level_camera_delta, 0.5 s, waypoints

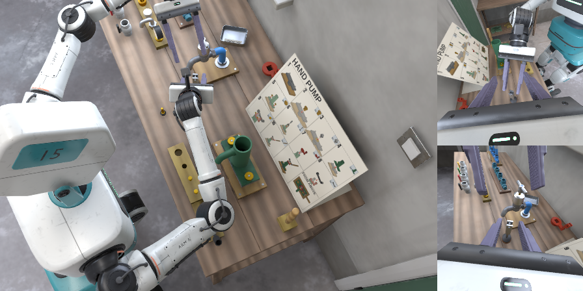R -65 1209 719, 3 64 77, 100 0 -4, 47. L -76 1097 732, 25 64 -73, -94 0 -33, 75. Base. Camera 1375, 1 93 37, 100 -1 0

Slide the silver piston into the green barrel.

R501531514500500500500 L500500500 B500500500
